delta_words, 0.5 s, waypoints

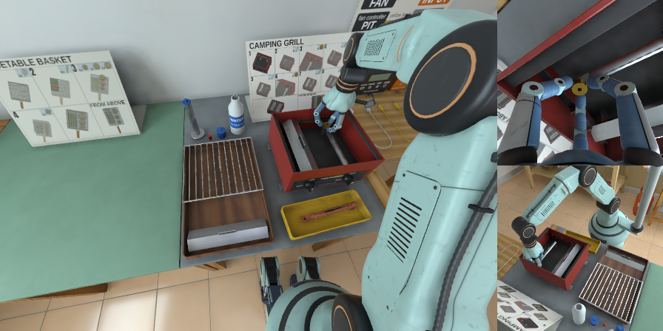R 288 475 484, 0 100 0, -77 0 -64, 26, tips 0 -22 146, 18 10 145, -17 10 145. Base. Head 0 57. Camera 576, 0 84 54, 100 0 0

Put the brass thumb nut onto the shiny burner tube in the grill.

R right 1 up 54 away 3 ccw 8 open 5t500499500i502501501m496500500
